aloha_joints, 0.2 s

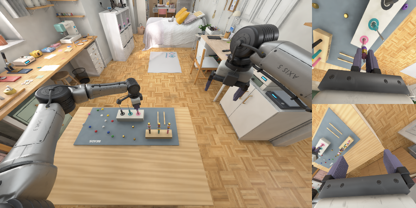R joints 112 5 -98 54 -69 98 -131, 624 -13 431, 0 0 -100, 0 -100 0, 94. L joints 87 58 -100 88 89 -78 -10, 554 405 150, 0 0 -100, 63 77 0, 15. Torso joints 374. Base. Camera 226 41 701, 56 35 -75, 53 -85 0
[1.515, 1.013, -1.742, 1.528, 1.551, -1.355, -0.167, 0.16, 1.947, 0.086, -1.702, 0.939, -1.211, 1.714, -2.287, 1.00, 0.374, 0.000, 0.000, 0.000]

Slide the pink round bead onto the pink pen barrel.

[1.513, 1.013, -1.742, 1.529, 1.548, -1.351, -0.166, 0.29, 1.946, 0.086, -1.702, 0.939, -1.211, 1.714, -2.287, 1.00, 0.374, 0.000, 0.000, 0.000]
